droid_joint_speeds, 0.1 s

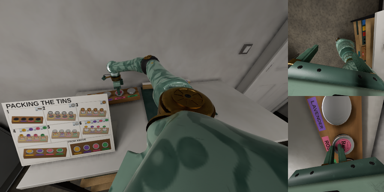R joints 95 65 -109 58 126 -87 -18, 483 -585 74, 1 0 -100, 57 -82 1, 13. L joints 163 60 -137 119 158 -110 82, 359 309 329, 0 0 -100, 0 -100 0, 110. Torso joints 368. Base. Head -70 39. Camera 84 -80 536, 27 -73 -63, -94 -34 0

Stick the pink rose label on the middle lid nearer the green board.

[0.04, 0.02, 0.00, 0.03, 0.00, -0.05, 0.03, 0.88, 0.00, 0.00, 0.00, 0.00, 0.00, 0.00, 0.00, 0.00, 0.000, 0.000, 0.000, 0.00, 0.00, 0.00]
